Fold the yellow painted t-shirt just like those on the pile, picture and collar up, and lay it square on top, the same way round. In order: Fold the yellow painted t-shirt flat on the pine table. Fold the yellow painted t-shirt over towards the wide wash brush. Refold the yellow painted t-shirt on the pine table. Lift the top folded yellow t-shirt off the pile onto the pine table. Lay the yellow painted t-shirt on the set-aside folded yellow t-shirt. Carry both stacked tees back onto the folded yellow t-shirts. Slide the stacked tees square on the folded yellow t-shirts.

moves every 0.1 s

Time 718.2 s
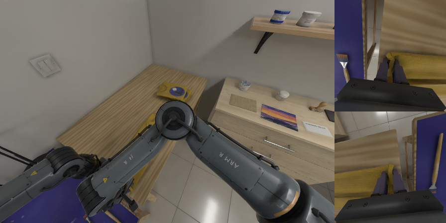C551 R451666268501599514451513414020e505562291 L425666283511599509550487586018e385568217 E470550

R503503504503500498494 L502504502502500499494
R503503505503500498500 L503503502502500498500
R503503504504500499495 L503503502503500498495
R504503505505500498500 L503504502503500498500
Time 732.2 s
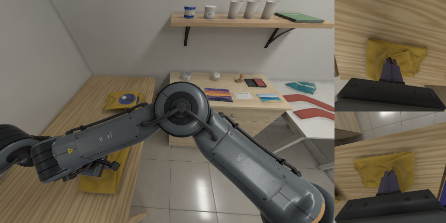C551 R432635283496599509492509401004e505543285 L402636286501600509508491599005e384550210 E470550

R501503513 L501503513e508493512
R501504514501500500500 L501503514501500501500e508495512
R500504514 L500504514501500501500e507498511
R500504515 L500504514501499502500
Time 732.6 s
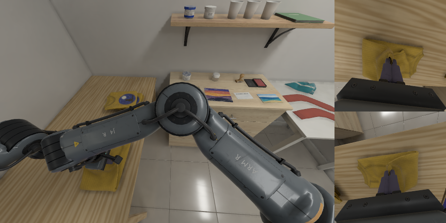C551 R432637290496599510492510401004e505545286 L402637293500600510508490599005e388548216 E470550

R500505516 L500505516
R500506516501500500500 L501506516500500501500
R500506516 L501506516501500501500
R501507516 L501507516501500502500
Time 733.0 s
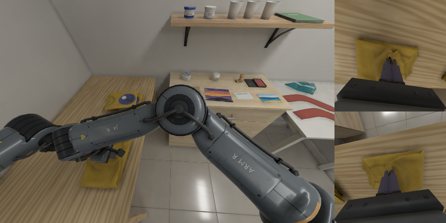C551 R432639297496599511492510401004e506547288 L403640299498599511507489599005e391550222 E470550

R501508517501500500500 L500508516501500501500
R501509517502500500500 L500509517502500501500
R500510516 L500509517
R500510516501500500500 L500509516501500501500
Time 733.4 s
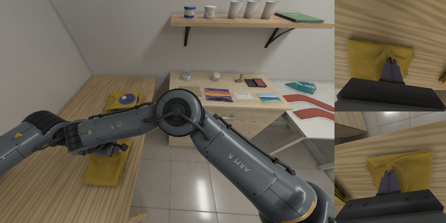C551 R432644305496599512492512401004e505550289 L403644307496599513508488599005e395553228 E470550

R500510516502500500500 L501510516502500501500
R501510516 L501511516
R500510515501500500500 L500511515
R501511515502500500500e500513504 L500511515502500501500
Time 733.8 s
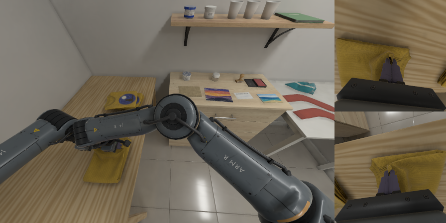C551 R433648311496599514493514401004e505554289 L404648313496599514508486599005e399557233 E470550

R500511514 L500511515
R500511514501500500500 L500511513502499501500
R500510513502500500500 L501510513e506514508
R501510512e500513503 L500510512e507515508
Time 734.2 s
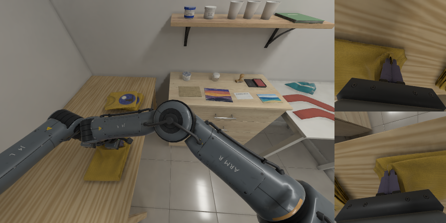C551 R433653317496599517493516402004e504559290 L404653319494598517507484598005e403562237 E470550

R501510511501500500500e500514503 L500509511501500500500e507511507
R501509510501500500500 L500508510502500501500e506510506
R500507508502500500500 L501508508502500501500e504510504
R500507507 L501508507e503510504
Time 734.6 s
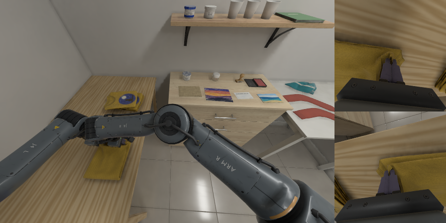C551 R433657322496598519493518402004e504563290 L404657324494598519507482598005e406566240 E470550

R500507506501500500500e500510502 L500507507501500500500
R500507506 L500507506502500501500
R500507505501500500500 L500506505
R500505504502500500500 L500505504
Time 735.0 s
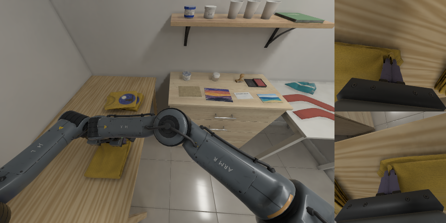C551 R433660324496598520493520402004e503567290 L404660327493598521507480598005e407569242 E470550

R500505504 L500505504501500500500
R500504504 L500504504
L500503503
R500501501 L500501501
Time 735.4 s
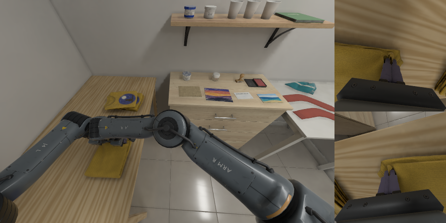C551 R433661325496598521492520402004e503569290 L404662328493597521507479598005e408571243 E470550

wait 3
R500500500500500500512 L500500500500500500511
hold
hold
L500500501
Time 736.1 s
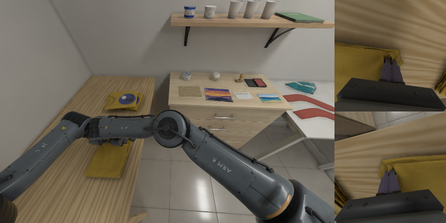C551 R433661326496598521492520402004e503569290 L404662328493597521507479598008e408571242 E470550

hold
hold
R500500501500500500512 L500500500500500500512
R501500503 L500500503
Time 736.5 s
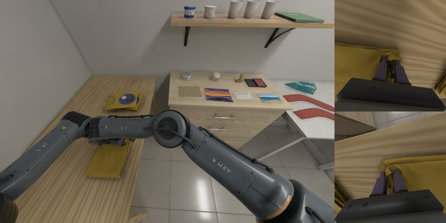C551 R433661326496598521492520402023e503569290 L404662328493597521507479598023e408571243 E470550

R501499505500500500512 L500499506500500500512
R501498507 L501498507e508504505
R500498508 L501498507e508507506
R500499509 L500499508e511507509
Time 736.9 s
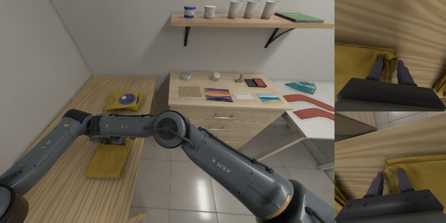C551 R434661329496598521492520402040e502569290 L405661331493597521507479598040e412573245 E470550

R500499509 L500499509e514505507
R501499507 L501499507
R500499505 L501500505
L500500502
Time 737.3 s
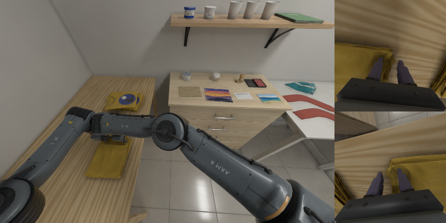C551 R434661332496598521493520402040e502570289 L405661334493597521507479598040e417575248 E470550

hold
hold
hold
hold
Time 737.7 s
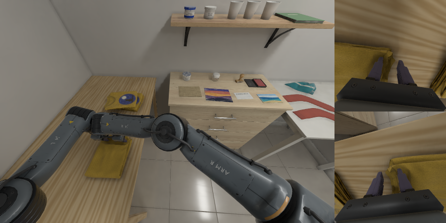C551 R434661332496598521493520402040e502570289 L405661334493597521507479598040e417575248 E470550

R501499503502500500500 L500500503502500500500
R501498505504500500500 L500499505504500500500
R500498506505500500500e501503501 L500498506504500500500
R500498506505500500500e501505501 L501497507505500500500
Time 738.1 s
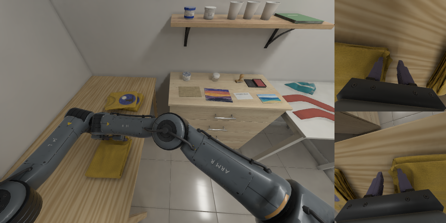C551 R434661334496596526493526404040e502572290 L405661336493596526507474596040e415575247 E470550

R501498507505500499500e499501499 L501497507505500500500e491501493
R500497507504500499500 L500497506504500500500
R500494504503500500500 L500494505503500499500
R501491505503500500500 L500490505503500499500
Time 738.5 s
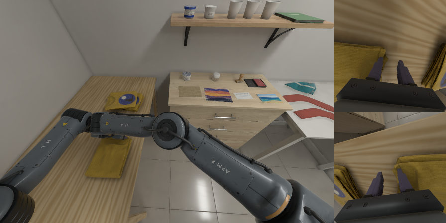C551 R434658337497595532493532405040e502570290 L405658339494595532507468595040e412574245 E470550

R500489504 L500489503502500500500
R499485500500500500504 L500486500500500500504
R499482496499500500500 L500483497499500500500
R500482494498500500540 L500481495498500500540
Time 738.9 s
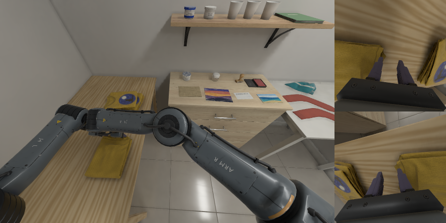C551 R434651336497595532493532405040e503566290 L405651338494594532507468595040e410571244 E470550

R500487490497500500540 L499487489497500500540
R500494485496500499540 L499494484496500499540
R499496480495500499534 L499496480495501499540
R499496477495500500500 L499496478495501499540
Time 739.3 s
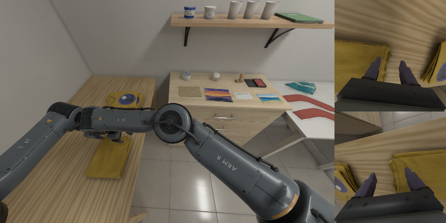C551 R434648329497597526493526404080e503563290 L405648331495596526508474596058e407567241 E470550

R500495477495501499500 L499495476495500498533
R499495475494501499500 L499495475494500498500
R498495472493500499500 L498495473493500499500
R499495473494500499500e500490497 L498495473493500499500e491488490
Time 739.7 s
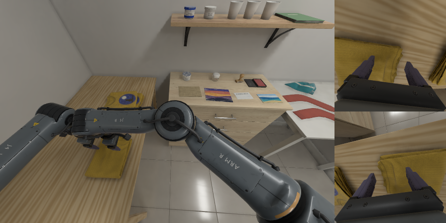C551 R433646317499599517493517402084e504561290 L404646320496598517507483598084e401565236 E470550

R499495474494500499500e499488496 L499495474494501498500e492484490
R499495475494500499500e499491497 L499495474494501498500e493484489
R499495476494500499500e499492497 L498495476494500498500e495485491
R499495477494500499500e499492497 L498495478494500498500e498485493
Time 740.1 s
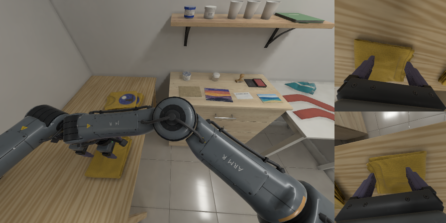C551 R432643306500600508493508401084e503556289 L403643308499600509507491599084e397558232 E470550

R499495480495500499500e500493497 L499495480495500499500e498486494
R500497483496500499500 L500497483496500499500e497491494
R500498490 L499498490
R500499497499500500500 L499499497499500500500
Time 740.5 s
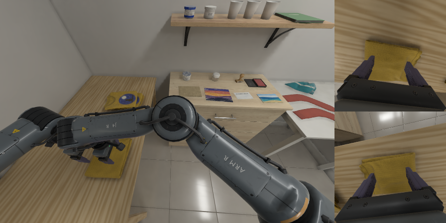C551 R432642300500600504493504400084e503554288 L402642302500600504507496600084e396553229 E470550

hold
L501500501
hold
hold
